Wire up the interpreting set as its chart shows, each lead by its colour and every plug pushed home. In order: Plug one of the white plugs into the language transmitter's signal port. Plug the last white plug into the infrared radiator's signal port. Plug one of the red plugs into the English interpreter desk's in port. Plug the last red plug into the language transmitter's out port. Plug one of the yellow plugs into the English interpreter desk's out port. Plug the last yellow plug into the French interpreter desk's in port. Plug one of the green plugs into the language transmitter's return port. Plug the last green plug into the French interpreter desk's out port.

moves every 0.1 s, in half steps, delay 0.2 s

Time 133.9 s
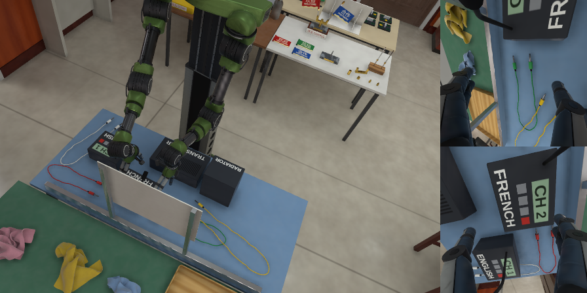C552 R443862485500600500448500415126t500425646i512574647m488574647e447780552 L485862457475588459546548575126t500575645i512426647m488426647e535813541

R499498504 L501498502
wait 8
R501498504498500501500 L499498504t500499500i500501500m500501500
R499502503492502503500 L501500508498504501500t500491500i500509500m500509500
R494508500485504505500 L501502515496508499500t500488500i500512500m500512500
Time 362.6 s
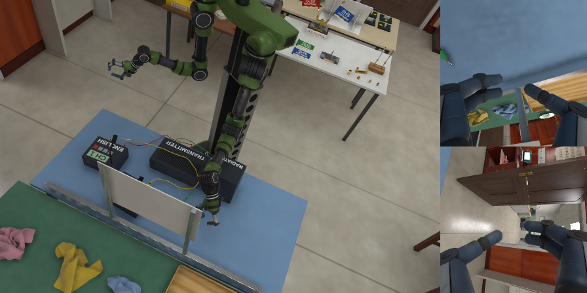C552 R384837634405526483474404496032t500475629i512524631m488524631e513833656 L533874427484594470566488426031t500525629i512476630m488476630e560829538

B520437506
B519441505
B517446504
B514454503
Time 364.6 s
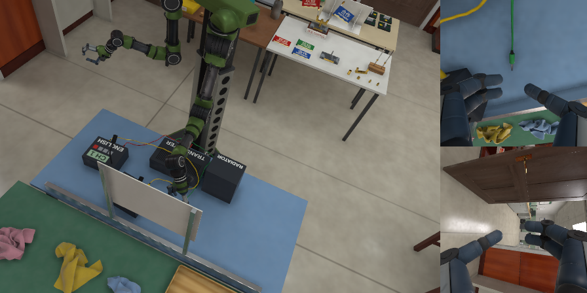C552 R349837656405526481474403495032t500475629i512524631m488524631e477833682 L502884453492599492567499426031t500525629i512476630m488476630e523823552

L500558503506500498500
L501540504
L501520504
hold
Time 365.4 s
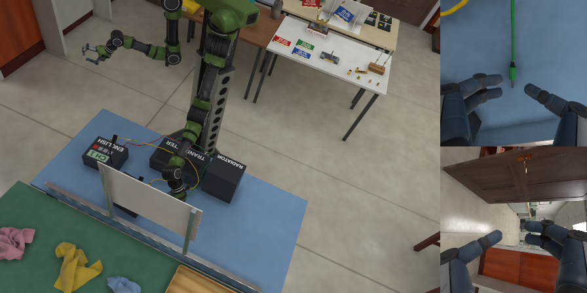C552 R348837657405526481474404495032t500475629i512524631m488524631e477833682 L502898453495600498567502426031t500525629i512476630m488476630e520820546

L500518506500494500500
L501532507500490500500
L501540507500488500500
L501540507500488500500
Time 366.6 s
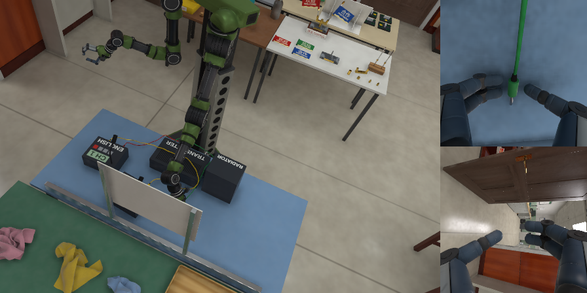C552 R348837657405526481474404495032t500475629i512524631m488524631e477833682 L502909454495600497573502432031t500524628i512476630m488476631e518816541

Lt500497501i500504500m500504500
Lt500496501i500505500m500505500
Li500505500m500505500
Lt500496501i500505500m500505500
Lt500496501i500505500m500505500
Lt500496501i500505500m500505500
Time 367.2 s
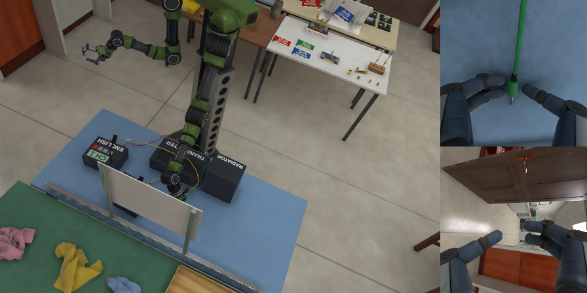C552 R348837657405526481474404495032t500475629i512524631m488524631e477833682 L502909454495600497573502432022t500520628i512481630m488481631e518816541

Lt500496501i500505500m500505500
Lt500496501i500505500m500505500
Lt500501501i500502500m500501500
Lt500499499i500501499m500502498
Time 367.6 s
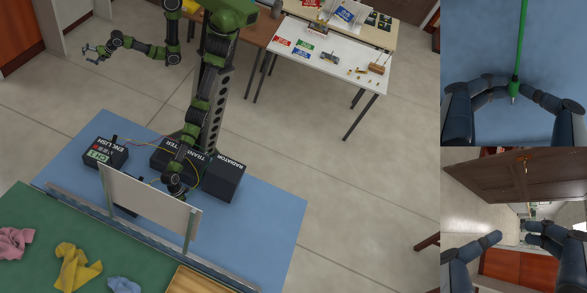C552 R348837657405526481474403495032t500475629i512524631m488524631e477833682 L502909454495600497573502432012t500515629i512486631m488486631e518816541

Lt500497498i500502498m500503497
Lm500503498
hold
hold
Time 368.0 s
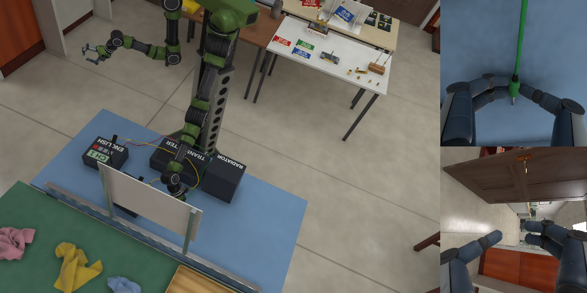C552 R348837657405526481474404495032t500475629i512524631m488524631e477833682 L502909454495600498573502432011t500515628i512487630m488487630e518816541

L501492504
L501482504
L501470502
L501464502
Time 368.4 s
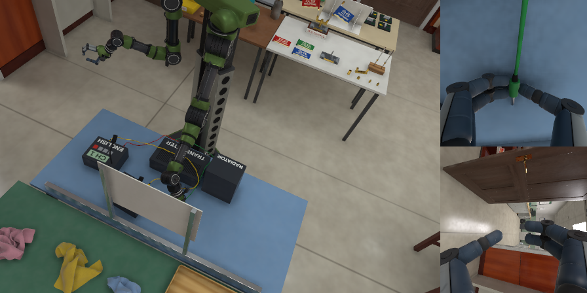C552 R348837656405526481474404495032t500475629i512524631m488524631e477833682 L502908454495600498573502432011t500515628i512487630m488487630e518816542

L501464502
L501470504
L501480504
hold
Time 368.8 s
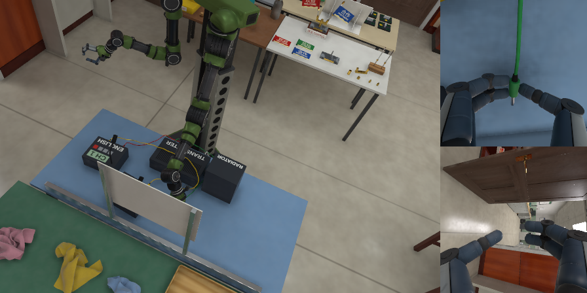C552 R348837657405526481474403495032t500475629i512524631m488524631e477833682 L502903454495600498573502432011t500515628i512487630m488487630e519818545

hold
hold
hold
hold
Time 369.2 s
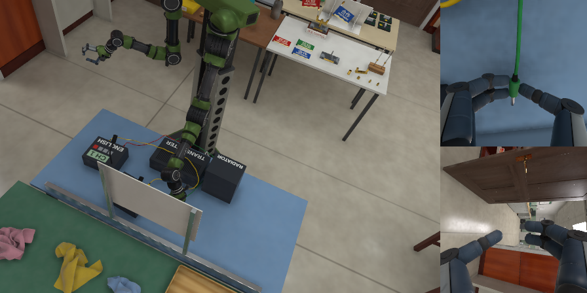C552 R348837656405526481474404495032t500475629i512524631m488524631e477833682 L502902454495600498573502432011t500515628i512487630m488487630e520819545

L503498500
hold
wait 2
L501482502t500496498i500503498m500503499
L503466503t500492496i500506497m500506498
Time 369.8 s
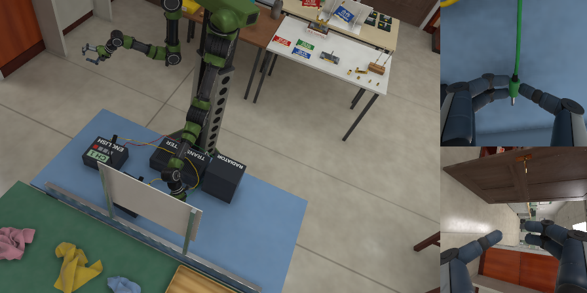C552 R348837656405526481474403495032t500475629i512524631m488524631e477833682 L503902454495600498573502432011t500515628i512487630m488487630e520819545

L507438505496500498500t500490494i500508496m500508496
L512418511495502497500
L520396520492504494500i500508496m500508496
L525384529488506492500
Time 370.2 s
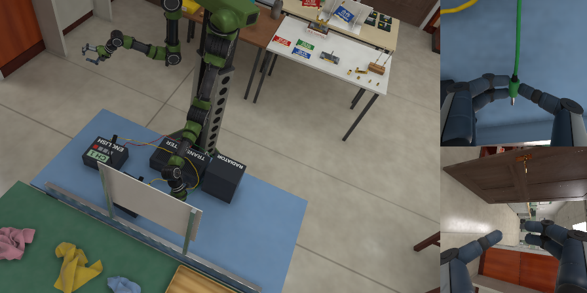C552 R348837656405526481474404495032t500475629i512524631m488524631e477833682 L504893454496600496573501432009t500514627i512487630m488487630e521821549

L529378536487506490500
L529376543485506492500
L529376546485506492500
L529378549487506490500
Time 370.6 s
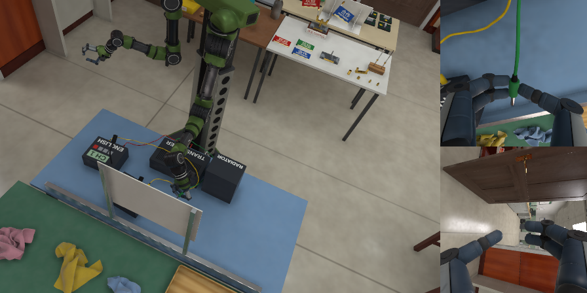C552 R348837657405526481474403495032t500475629i512524631m488524631e477833682 L508872459500599488571492430009t500514627i512487630m488487630e524827560

L527378553487504490500
L524380556487504490500
L523380560488504489500
L517382562488504489500
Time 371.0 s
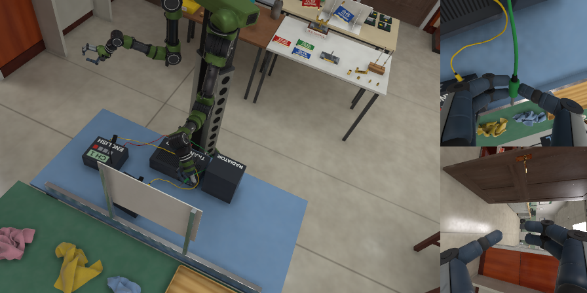C552 R348837657405526481474403495032t500475629i512524631m488524631e477833682 L513851468504598479568482429009t500514627i512487630m488487630e527830568

L511384567491504489500
L502386570489504491500
L492388573491502492500
L482394577492502494500
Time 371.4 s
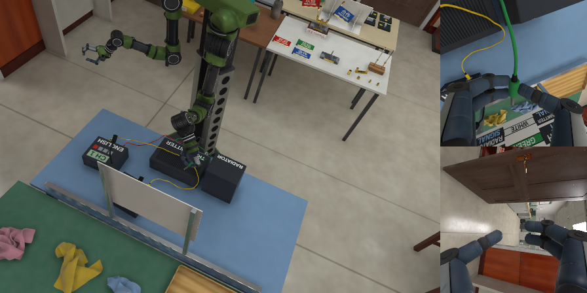C552 R348837657405526481474403495032t500475629i512524631m488524631e477833682 L515831479509596472565473429009t500514627i512487630m488487630e527831573

L466402583493502495500
L451412584493504498500
L431428586493504504500
L417446582494506508500
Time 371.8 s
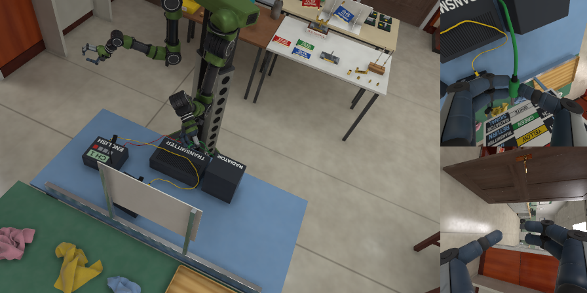C552 R348837657405526481474404495032t500475629i512524631m488524631e477833682 L510813493512593466563467429009t500514627i512487630m488487630e524830573

L402470576493508514500
L393492569494512518500
L387514558496512522500
L384530550498512525500
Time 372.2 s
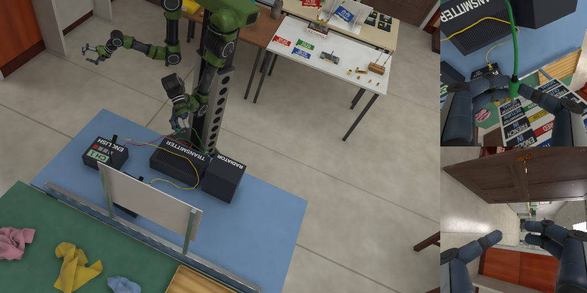C552 R348837657405526481474404495032t500475629i512524631m488524631e477833682 L494806506504592461561467428009t500514627i512487630m488487630e518830575

L386546543502510527500
L387556537504508529500
L393566532509504529500
L396574526511498528500
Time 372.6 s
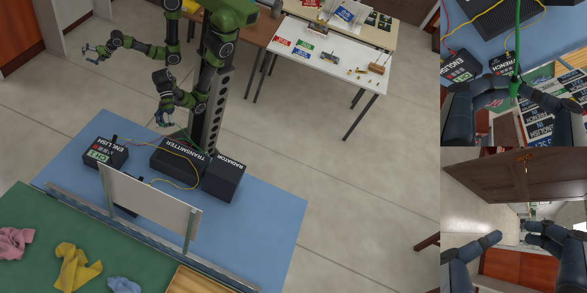C552 R348837657405526481474404495032t500475629i512524631m488524631e477833682 L473813514488591461561476425009t500514627i512487630m488487630e518831580

L402584518517494525500
L410594509520488523500
L421604497523484517500
L434612485525480513500
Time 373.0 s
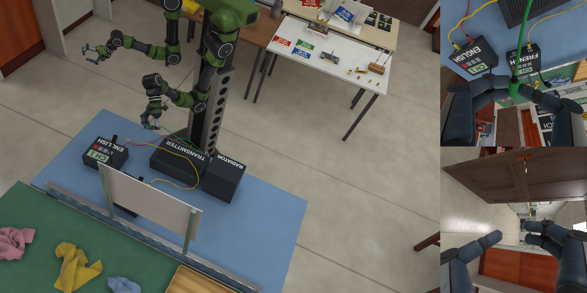C552 R348837657405526481474404495032t500475629i512524631m488524631e477833682 L455827518475591468566492425009t500514627i512487630m488487630e517831582

L454618471525480508500
L469620461524480503500
L485622452523480499500
L495620449523480499500
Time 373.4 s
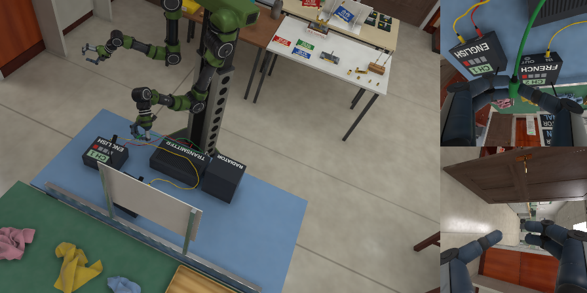C552 R348837657405526481474404495032t500475629i512524631m488524631e477833682 L446847514473594479574506433009t500514627i512487630m488487630e514830579

L504620446521480500500
L508616448521482500500
L512606455517484501500
L512592465513486500500
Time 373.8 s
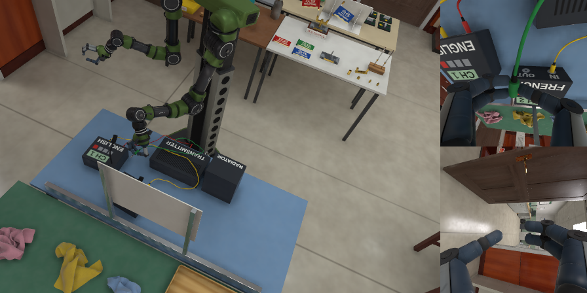C552 R348837657405526481474404495032t500475629i512524631m488524631e477833682 L445869505476596489582514444009t500514627i512487630m488487630e511828573

L510570481
L508548491503496500500t500492496i500509496m500509496
L503524497501498502500
hold
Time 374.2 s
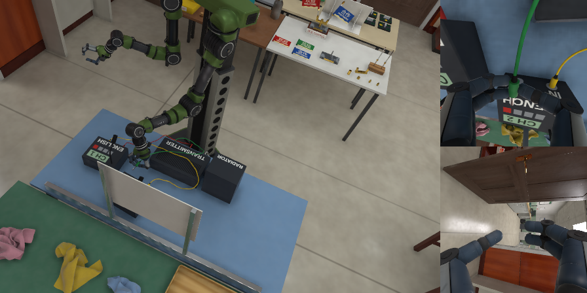C552 R348837657405526481474404495032t500475629i512524631m488524631e477833682 L447883500477597493585517450009t500514627i512487630m488487630e510827570

hold
hold
L503512500497500500500
L503526500496500501500
L504540502494500502500
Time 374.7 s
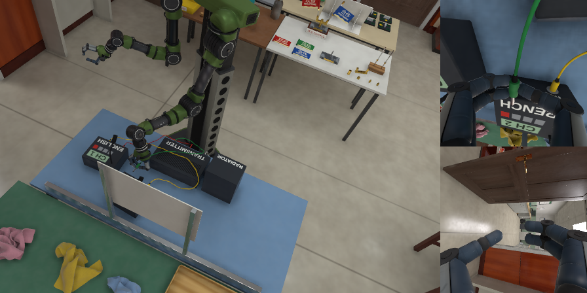C552 R348837657405526481474404495032t500475629i512524631m488524631e477833682 L447884500477597493585517451009t500514628i512488630m488488630e510826569

L504544502
L504546502496500501500
L503544500
L501542502
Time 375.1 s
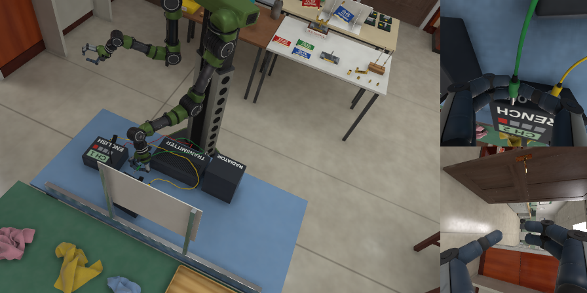C552 R348837657405526481474404495032t500475629i512524631m488524631e477833682 L447891500476597491585517451009t500514628i512488630m488488630e511827570

L501540502
L501538502
L500532500
L500520500
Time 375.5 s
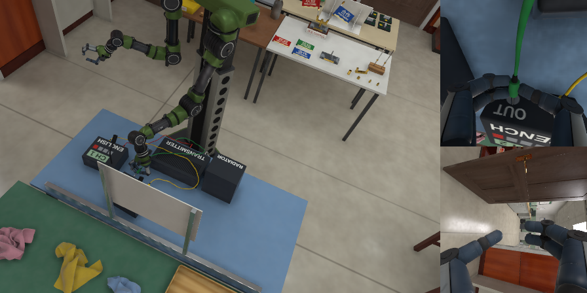C552 R348837657405526481474404495032t500475629i512524631m488524631e477833682 L447899500476597490585516450009t500514628i512488630m488488631e510827570

hold
hold
hold
L500500497497500503500
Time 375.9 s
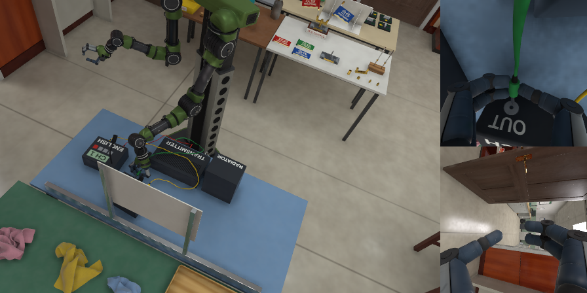C552 R348837657405526481474404495032t500475629i512524631m488524631e477833682 L447902500476597490585516450009t500514628i512488630m488488631e509826569

L496500493495500504500
L494500487
L491500484
L490500482498500501500
L491500481
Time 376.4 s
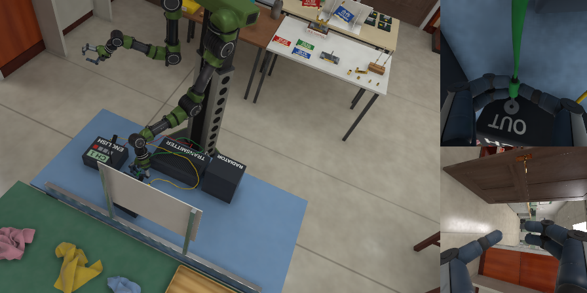C552 R348837657405526481474404495032t500475629i512524631m488524631e477833682 L446903498474596488585517450009t500514628i512488630m488488631e509826569

L489498478
L491500481
L494500487
L496498490
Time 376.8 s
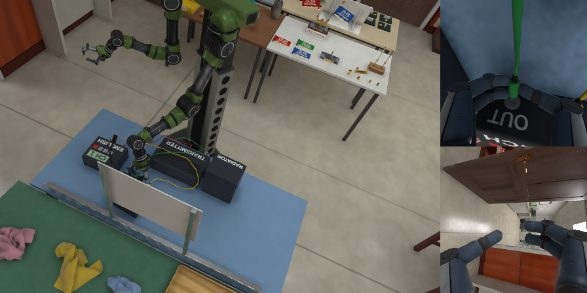C552 R348837657405526481474404495032t500475629i512524631m488524631e477833682 L444903495474596488585517450009t500514628i512488630m488488630e506824566

hold
hold
hold
Lt500494497i500506496m500506496
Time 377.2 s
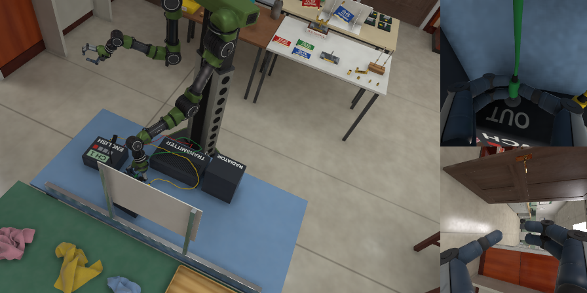C552 R348837657405526481474404495032t500475629i512524631m488524631e477833682 L443903494474596488585517450009t500514628i512488630m488488630e505824565

Lt500498499i500502499m500502499
Lt500501500i500499500m500499500
Lt500502500i500498500m500498500
Lt500503500i500497500m500497500
Lt500503500i500497500
Lm500498500
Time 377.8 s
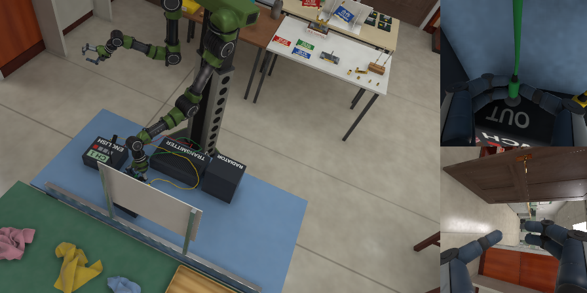C552 R348837657405526481474404495032t500475629i512524631m488524631e477833682 L443903494474596488585517450014t500516628i512485630m488485630e505824565

Lt500501500i500498500m500497500
L504498505t500501501i500498500
L509498513500498500500
L512500524500496500500t500501501
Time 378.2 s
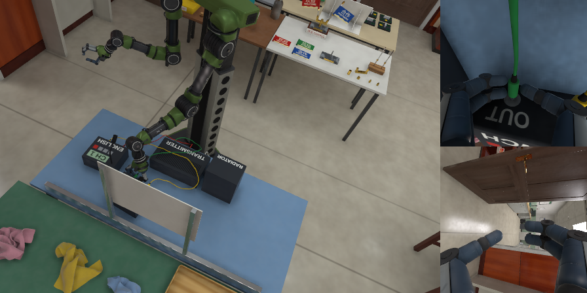C552 R348837657405526481474404495032t500475629i512524631m488524631e477833682 L443903494474596488585517450019t500518628i512482630m488482630e505824565

L511500522
hold
hold
hold
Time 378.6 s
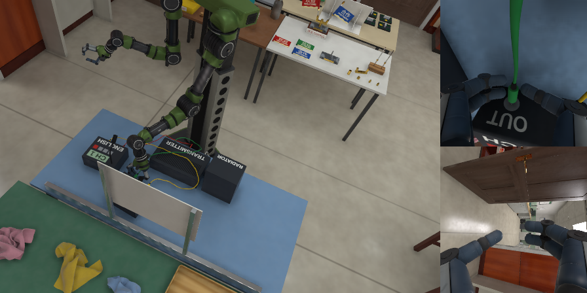C552 R348837657405526481474404495032t500475629i512524631m488524631e477833682 L445903497474596487586517451020t500519629i512482630m488482630e507825568

hold
L501496502501498502500
L501494502500496500500
hold
hold
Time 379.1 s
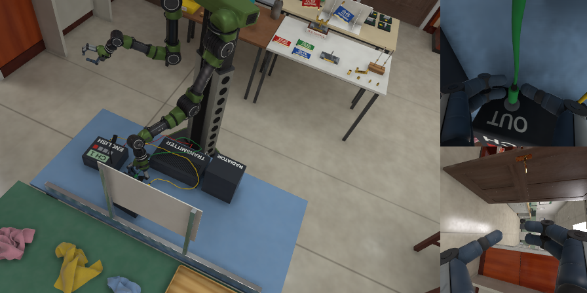C552 R348837657405526481474404495032t500475629i512524631m488524631e477833682 L445903497474596487586517452021t500519629i512482630m488482630e508825568

hold
Lt500496500i500504500m500504500
Li500505500m500505500
Lt500496500m500505500
Lt500496500i500505500m500505500
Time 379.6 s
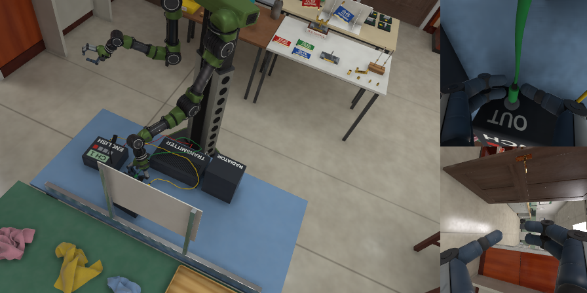C552 R348837657405526481474404495032t500475629i512524631m488524631e477833682 L445902497475596487587517453017t500517629i512483630m488483630e507825568

Lt500501500i500505500m500501500
Lt500501500i500505500
Li500505500m500500499
Li500505500
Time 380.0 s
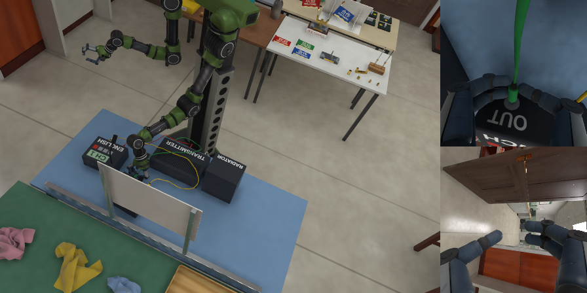C552 R348837657405526481474404495032t500475629i512524631m488524631e477833682 L445902497474596487587517453011t500516629i512489630m488486631e507825568

L502498499i500505500
L496498493t500497498i500501499m500503499
L493498485t500493496i500503497m500505498
L488498476t500491495i500505496m500507497
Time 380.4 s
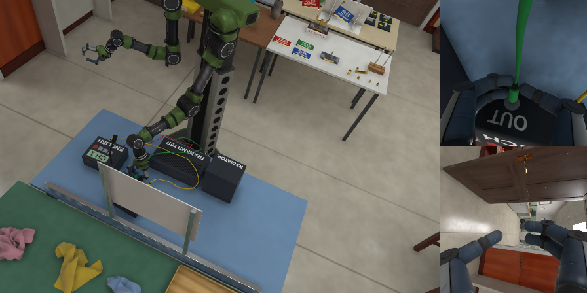C552 R348837657405526481474404495032t500475629i512524631m488524631e477833682 L445902497475596487587517453010t500517629i512493631m488486630e507825567

L485496471
L483494465
L483494465
L488494471
